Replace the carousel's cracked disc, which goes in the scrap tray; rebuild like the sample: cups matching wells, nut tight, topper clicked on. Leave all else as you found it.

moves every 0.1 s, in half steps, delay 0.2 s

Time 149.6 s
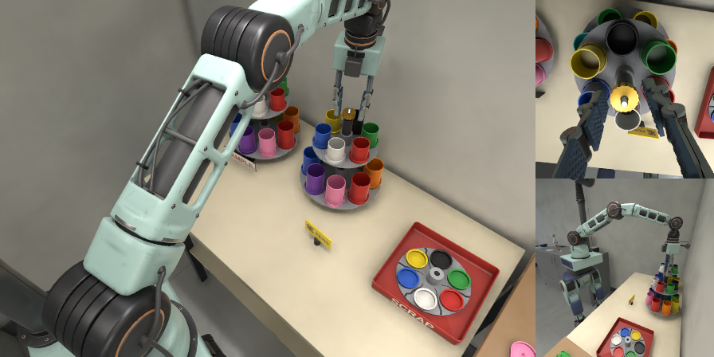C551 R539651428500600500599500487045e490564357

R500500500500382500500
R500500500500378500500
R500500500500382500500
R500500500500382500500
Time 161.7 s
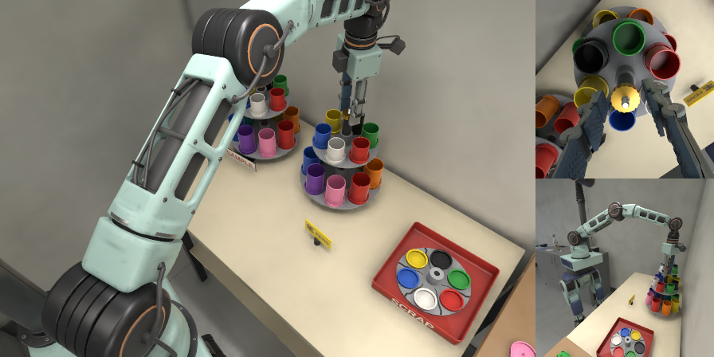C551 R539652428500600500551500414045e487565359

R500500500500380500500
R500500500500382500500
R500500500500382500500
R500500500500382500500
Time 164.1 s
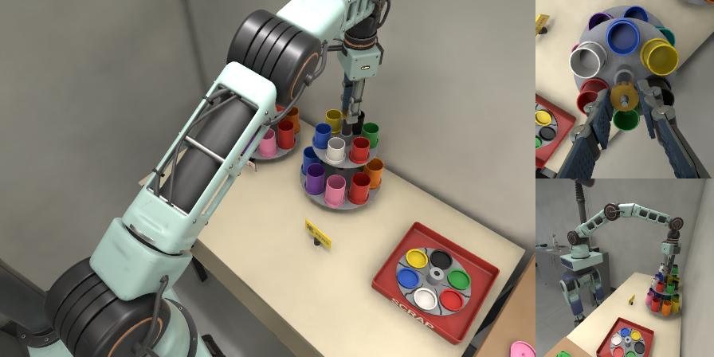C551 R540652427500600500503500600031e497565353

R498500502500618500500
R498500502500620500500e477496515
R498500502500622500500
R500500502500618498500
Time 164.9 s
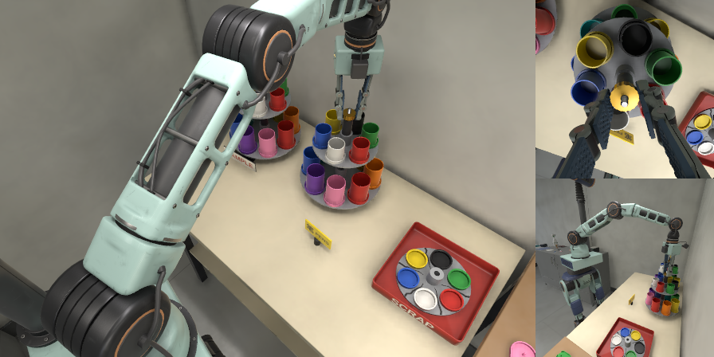C551 R539652427500600500597500474031e489564358

R502500502500618498500
R502498502500620498500
R502498502500622498500
R502498502500620498500
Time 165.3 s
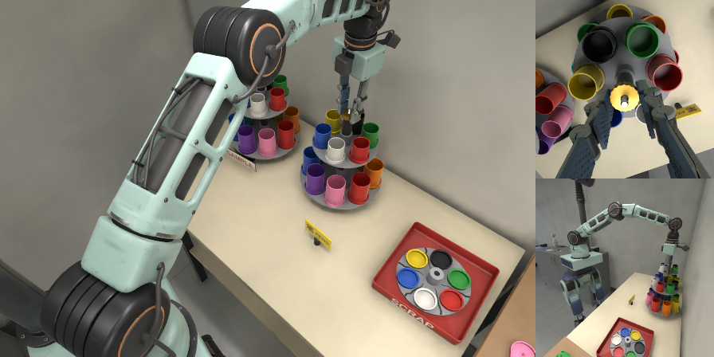C551 R539652428499600500540500408031e486565360

R502498502498620498500
R502498502498618498500
R502498502500618498500
R502498500500620498500
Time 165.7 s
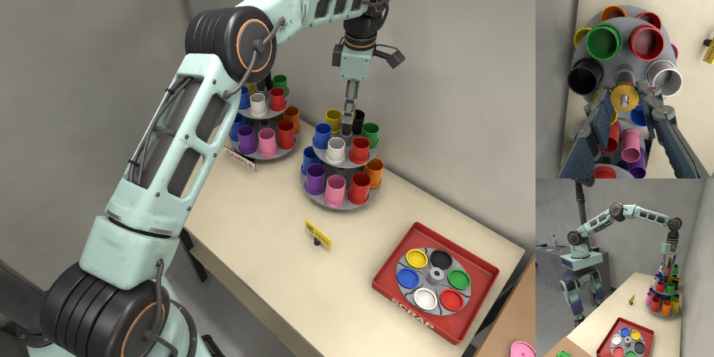C551 R539652428499600500463500407031e484566362

R504498499500620498500
R504498499500620498500
R504498499500612498514
R502498500500572498500
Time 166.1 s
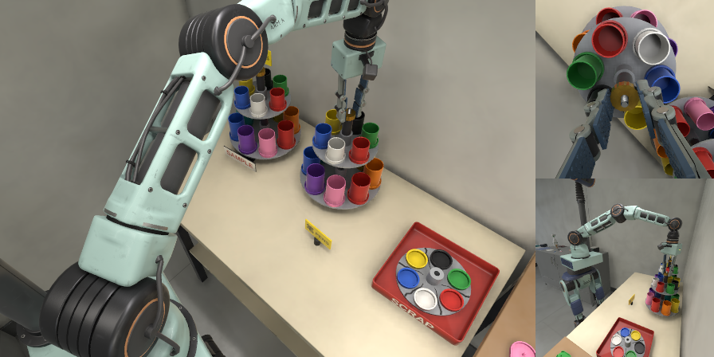C551 R539652428500600500404500471031e481567364

R500500500500532500500
hold
hold
R500500500500450500500e500502500
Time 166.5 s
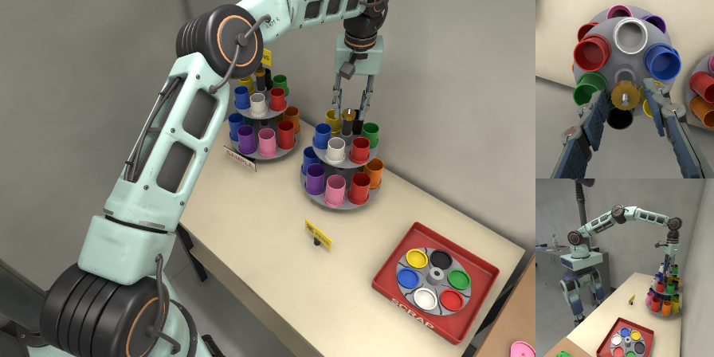C551 R539652428500600500401500516045e479568365

R500500500500400500500
R500500500500380500500
R500500498500380500500
R500500498500382500500
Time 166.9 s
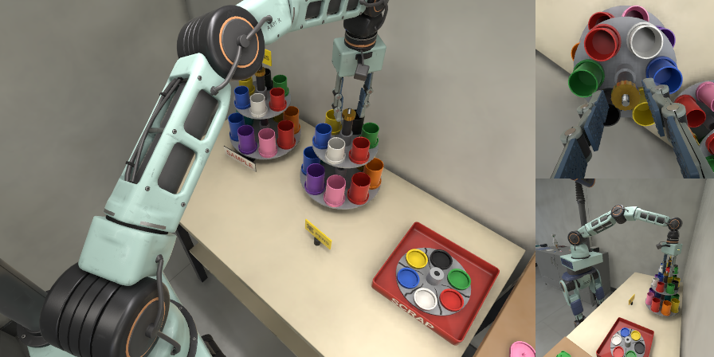C551 R539652428500600500405500469045e480568365

R500500500500380500500
R500500500500380500500
R500500500500378500500
R500500500500384500500
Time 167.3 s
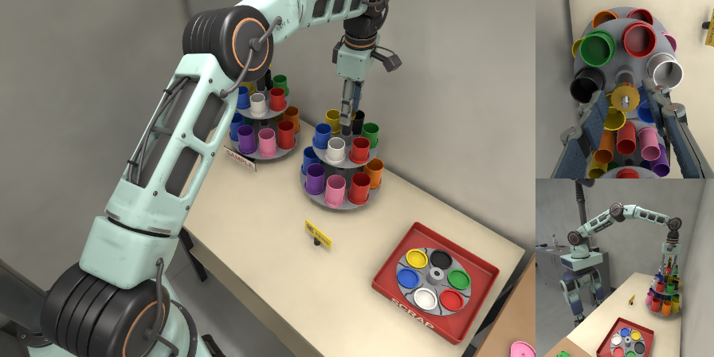C551 R539652428500600500477500403045e484566362

R500500502500382500500
R500500500498382500500
R500500500498380500500
R500500500500382502500
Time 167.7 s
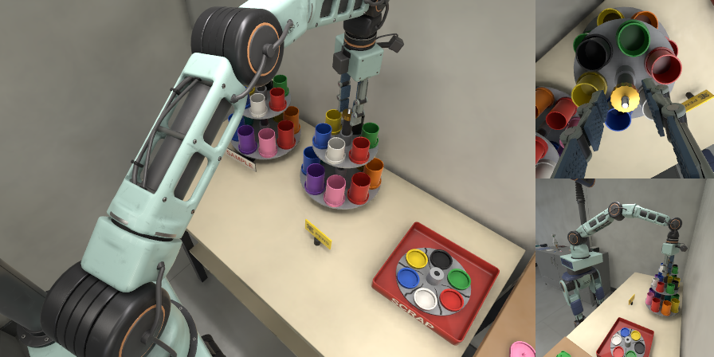C551 R539652428500600500561500421045e487565359

R500500500500382502500
R500500500500380500500e509498494
R498502500500380500500
R498502500500382500500
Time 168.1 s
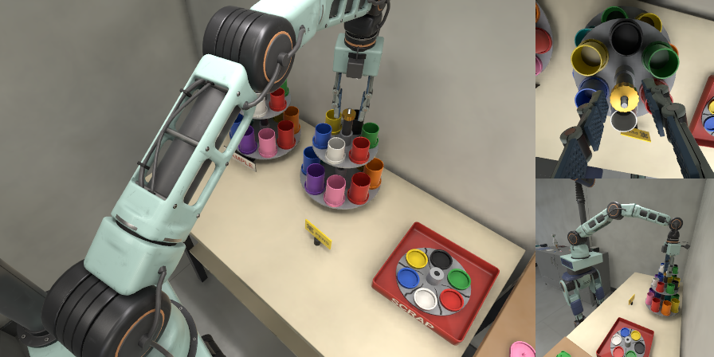C551 R540652428500600500600500498045e491565357

R500500500500380502500
R500500500500382502500
R500500500500380500500
R500500500500380500500
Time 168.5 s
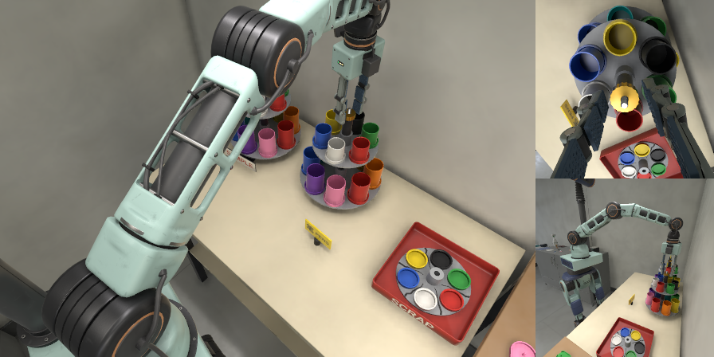C551 R539652428500600500573500568045e493565355

R500500500500382500500
R500500500500382500500
R500500500500388500473
R498500500500426502500
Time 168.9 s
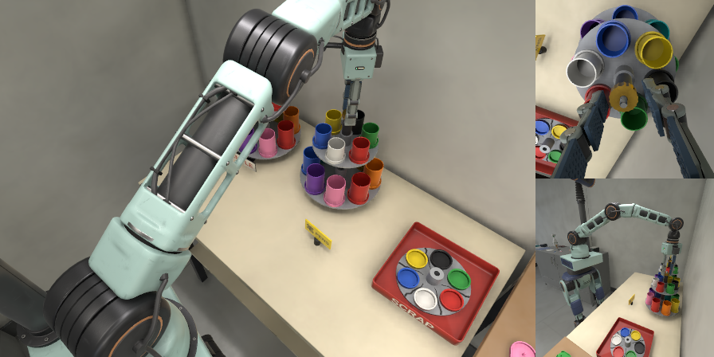C551 R539652428500600500492500600045e497565353

R500500500500470502500
R500500500500492500500
hold
hold
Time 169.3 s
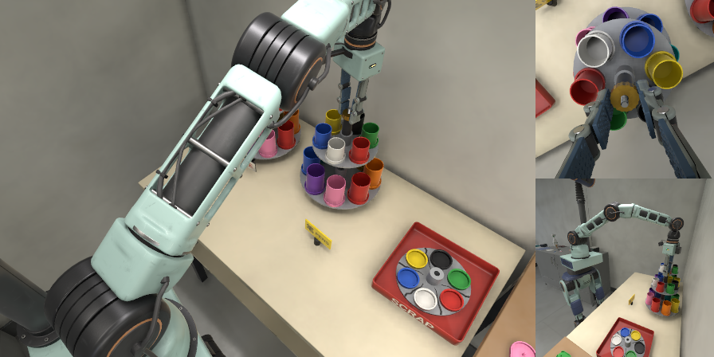C551 R539652427500600500449500586031e499566352

hold
hold
R498500502500546500500
R498500502500592500500
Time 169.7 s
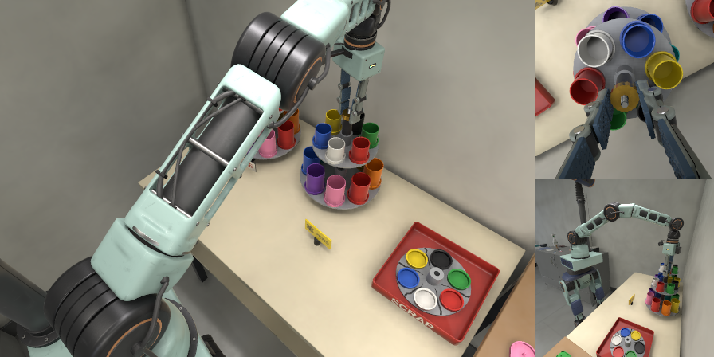C551 R539652427500600500449500586031e499566352

R498500502500608500500
R500500502500610498500
R500500502500612498500
R500500502500612498500
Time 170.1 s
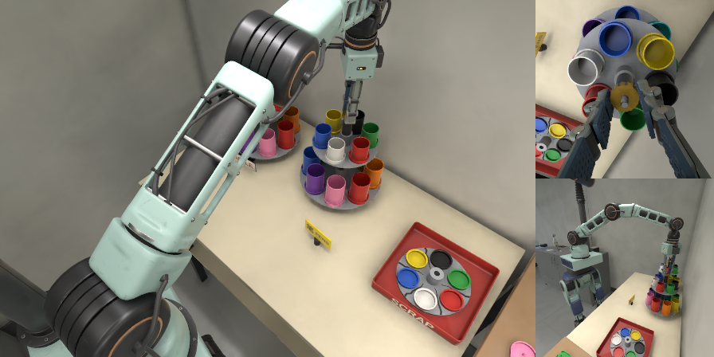C551 R539652428500600500521500598031e496565353

R500500502500612500500
R500500502500610500500
R500500502500610500500
R500500502500610498500
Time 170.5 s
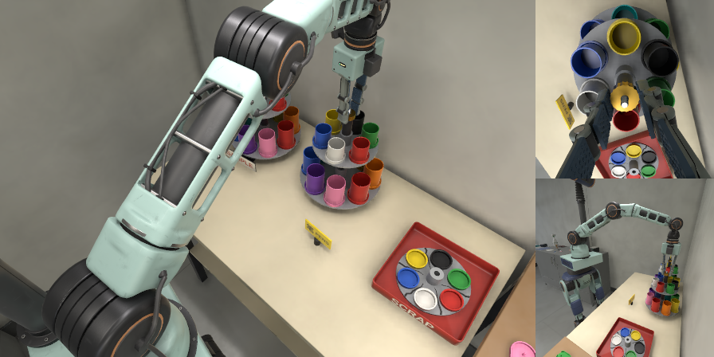C551 R539652428500600500587500550031e493565355

R500500502500610498500
R500500502500610500500e479502515
R500500502500612500500
R500500502500610498500
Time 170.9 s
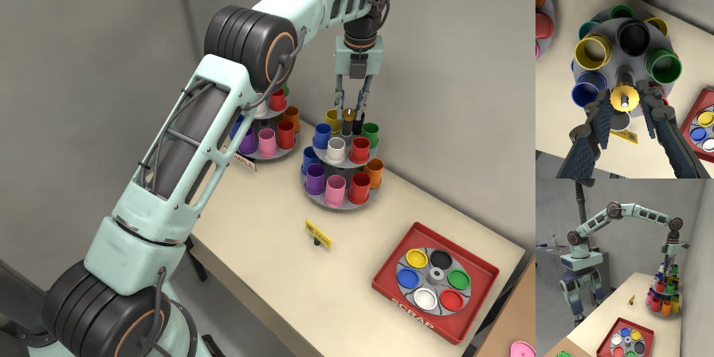C551 R539652428499600500595500470031e490565358

R500500502500612498500
R502500502500610498500
R502500502500612498500
R502498502500612498500
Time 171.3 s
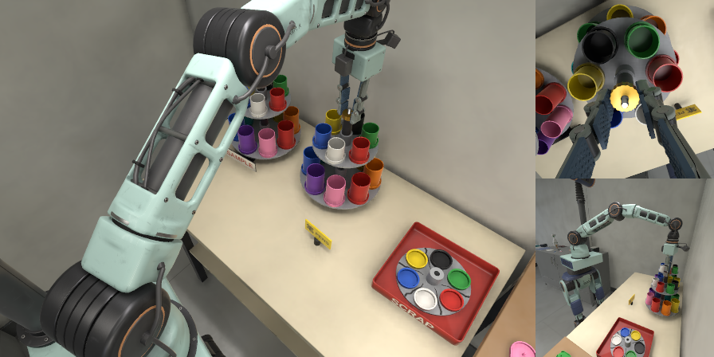C551 R539652428499600500543500410031e486565360

R502498502500612498500
R502498502500610498500
R502498502500612498500
R500498502500610500500
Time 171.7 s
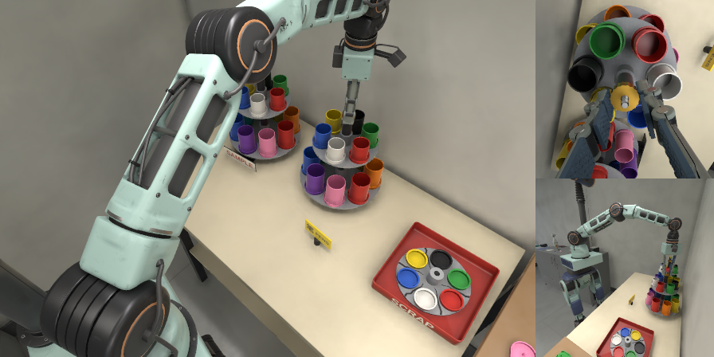C551 R539652428500600500461500408031e483566362

R500498502500612500500
R500498502500614498500
R502500502500614498500
R502500500502606498500
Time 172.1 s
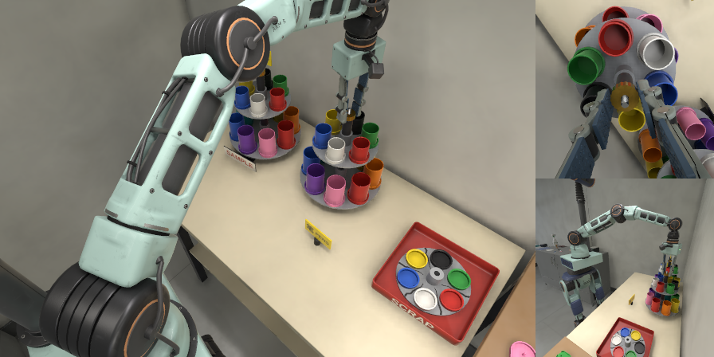C551 R539652428499600500410499456032e482567364

R503500497500568500500
R502500500500526500500
hold
hold
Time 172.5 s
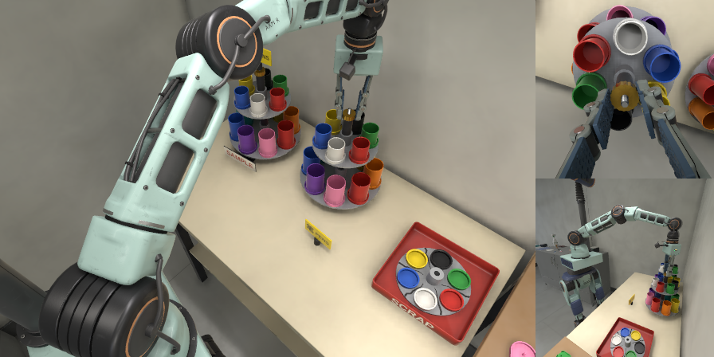C551 R539652428499600500401500516030e479569365

R502500500500500500518
hold
hold
R500500500
hold
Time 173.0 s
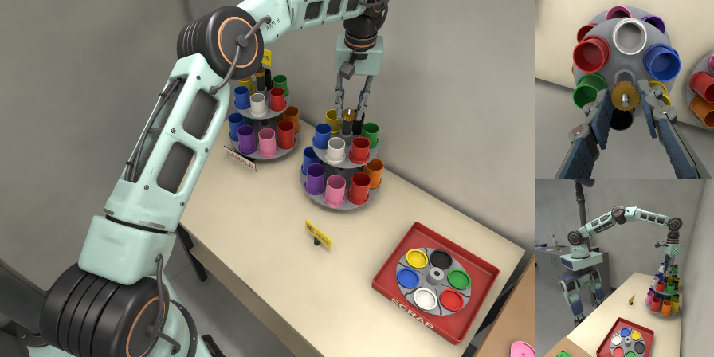C551 R539652428500600500401500516043e480569365

hold
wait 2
R500486500
R500470500
R500454498
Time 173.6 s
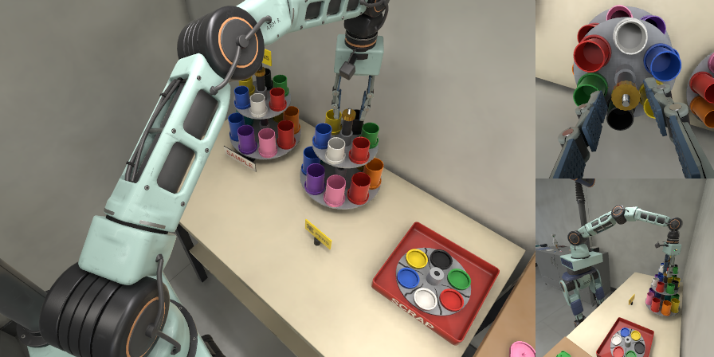C551 R539652428499600500401500516048e480568365

R496446491500496500540
R486450466500482500540e469448482
R475464440500464500540e453426471
R466484421500442500540e453414455
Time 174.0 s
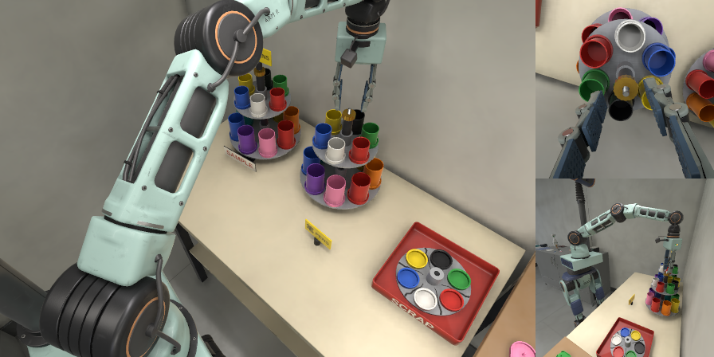C551 R539642426500600500401500513052e477561363

R464506412498420500540
R464528412498408500532
R465546415498404500500
R466562421498404500500
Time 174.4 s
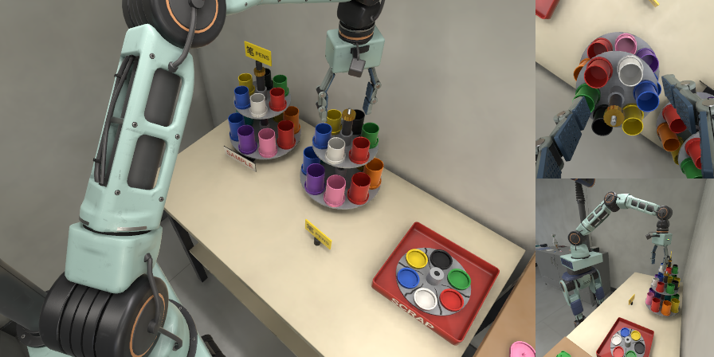C551 R532640409500600501406500465103e468544351

R471572431498404500500
R477580440498406500500
R480586445498406500500
R480592453498404502500
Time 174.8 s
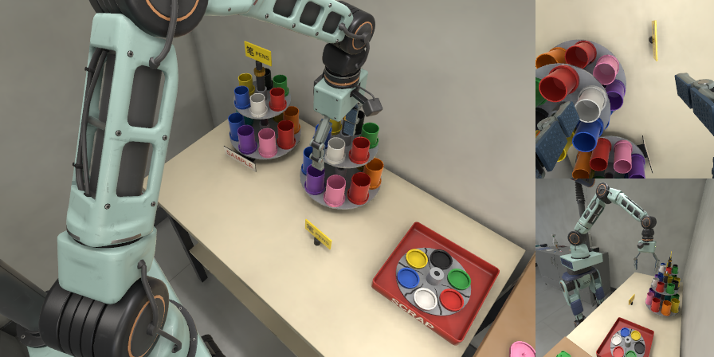C551 R526652394500600501446501416114e469538344

R481594461498404502500
R486592466500408500500
R487592468500412500500
R490586473500430500500
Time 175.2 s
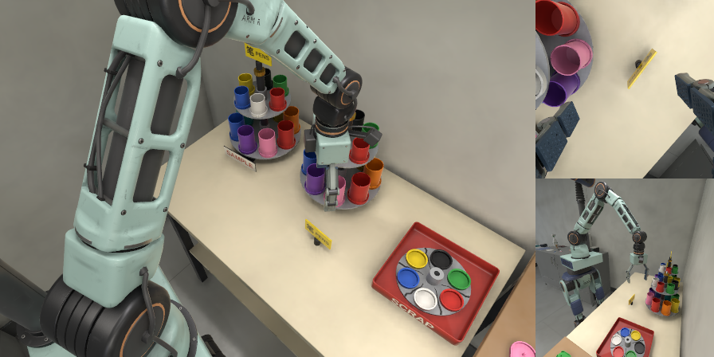C551 R522672384500600500515500401114e477539343

R491580479500448500500
R493558487500472500500
R496536491500490500500
R499518494
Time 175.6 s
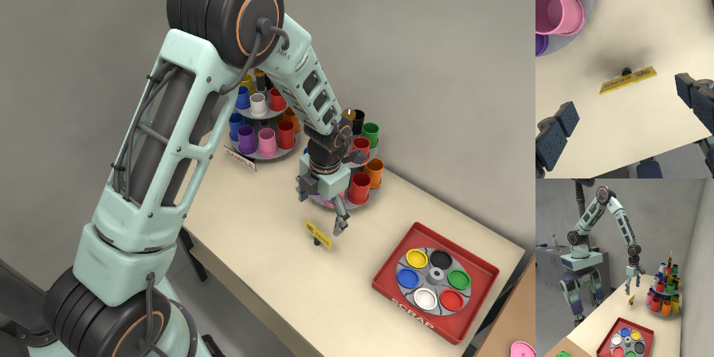C551 R520691378500600500564500423114e488547345

R500506500500500500500
R500500500
hold
hold
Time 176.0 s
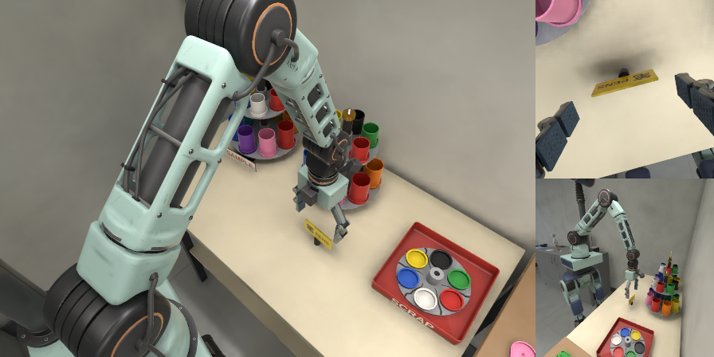C551 R519696377500600500568500426114e490550346

hold
R500512500
R500528500
R500546500
R500556500
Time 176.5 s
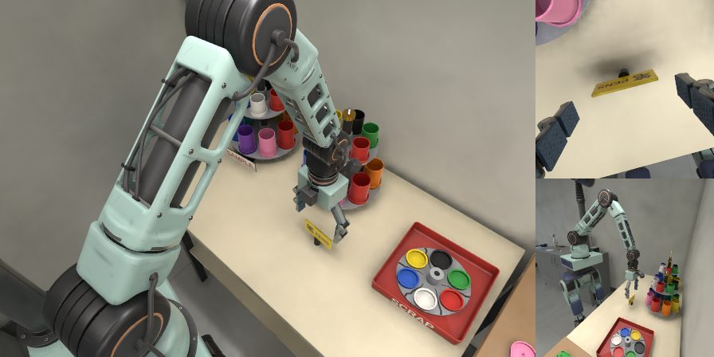C551 R519698377500600500567500426114e491552347

R500548500
R500532500502498500462
R500516500
R500508500500500500500
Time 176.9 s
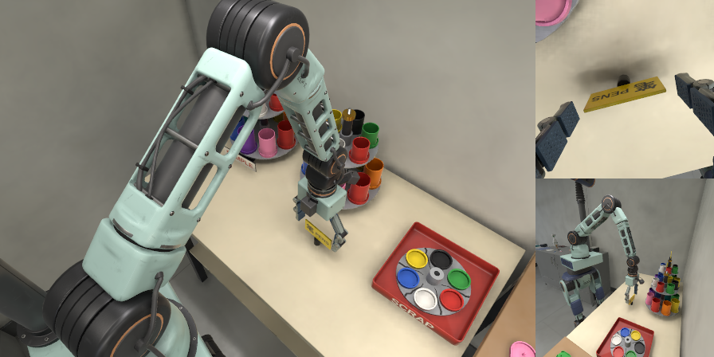C551 R519709377500600500567500426114e495559351

hold
hold
hold
hold
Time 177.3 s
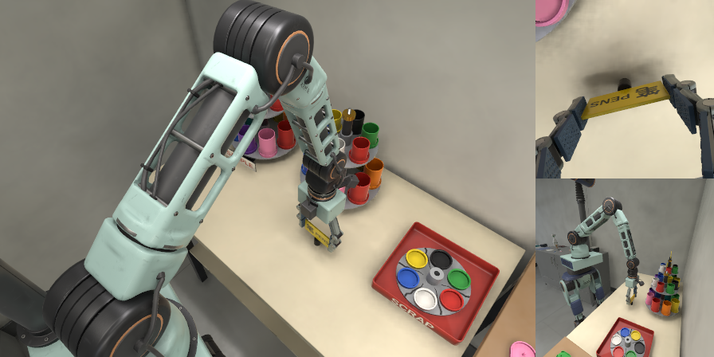C551 R519710377500600500568500426089e495560351

hold
R500488500
R500470500
R501444504
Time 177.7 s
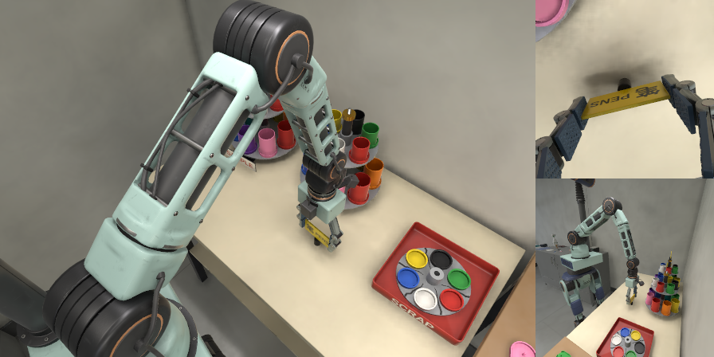C551 R519710377500600500568500426089e495560351

R504420509
R508402519500504500500
R512396528500508500500
R517392539498510500500
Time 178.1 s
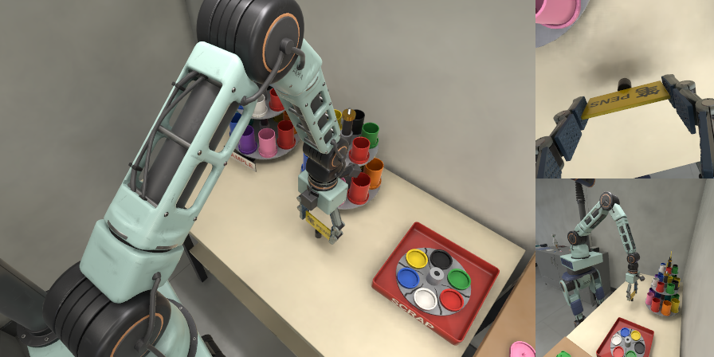C551 R520696379500600500568500426089e489549345

R518398547498512500500
R522402553500512500500
R525402558500512500500
R526404562500512500500
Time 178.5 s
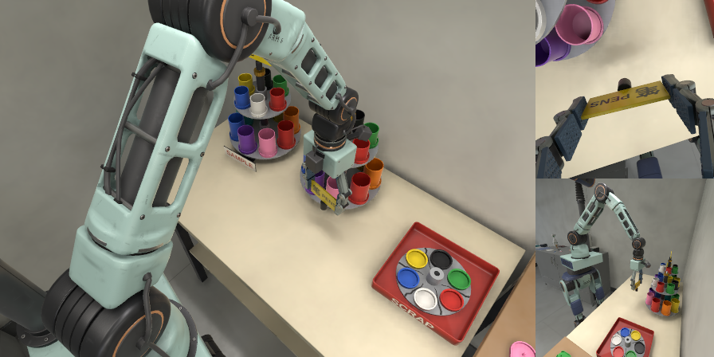C551 R523673387500600500561500421089e481540341

R527410566500512500500
R529412569500512500500
R530418571500510500500
R531424577500510500500
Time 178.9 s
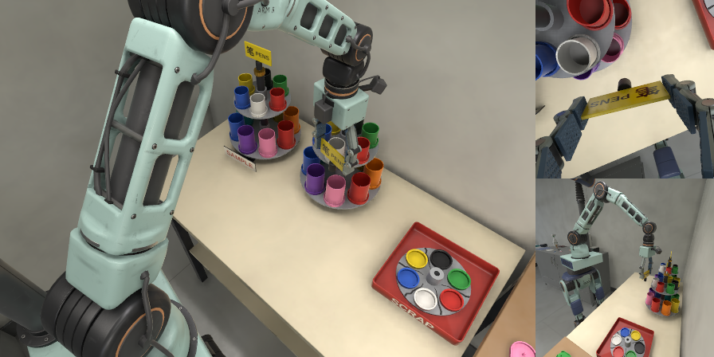C551 R529652401500600500554500416089e480541342

R534428583500510500500
R534444579500508500500
R530458573
R524476554
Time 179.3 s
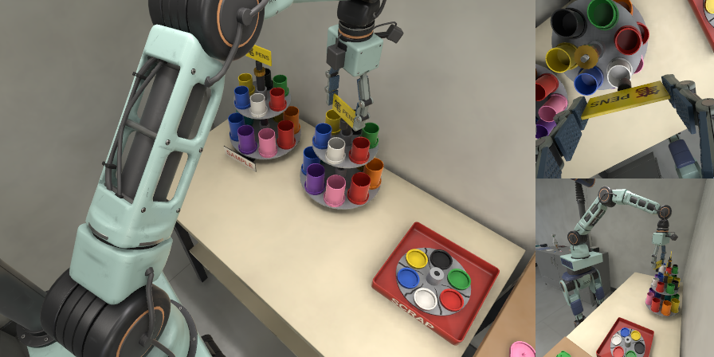C551 R535637415500600499548499412089e482547348

R516492535
R508500517
R503502505502500500500
hold
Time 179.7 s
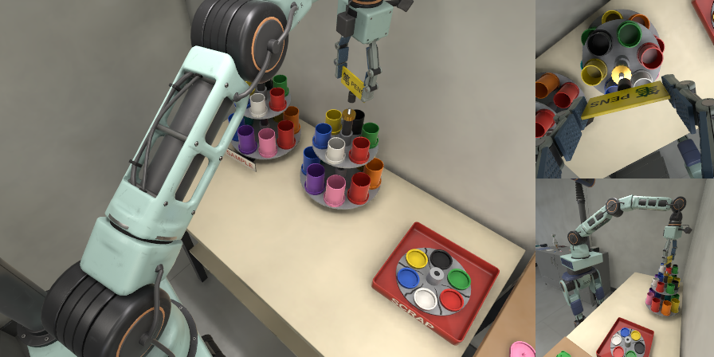C551 R540630427500600499546499411089e489562357

hold
R498510500
R498518500
R496526499
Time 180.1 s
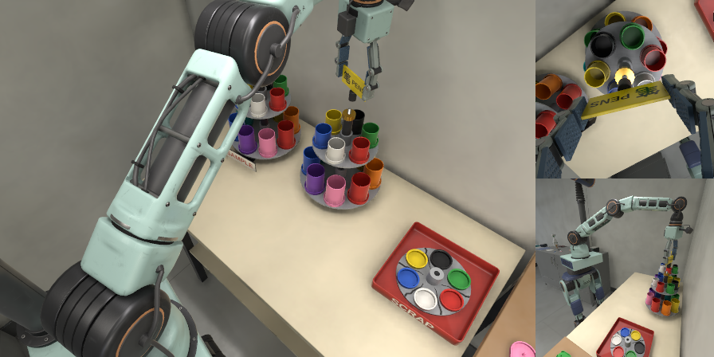C551 R540630428500600500546500411089e489562356

R498530498
R498528498
R500524500
R500520500
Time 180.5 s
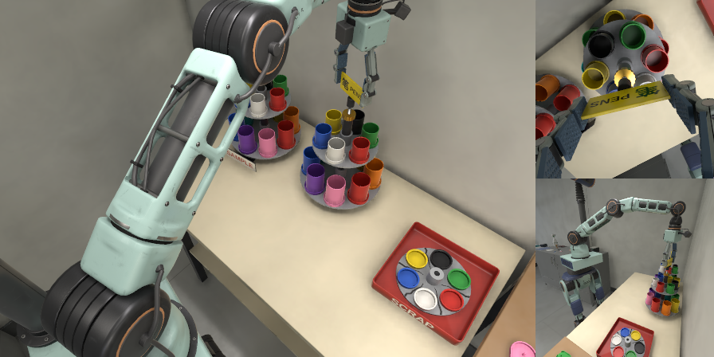C551 R539636428500600500546500411089e488561357

R500514500
R500510500
R500508500
hold
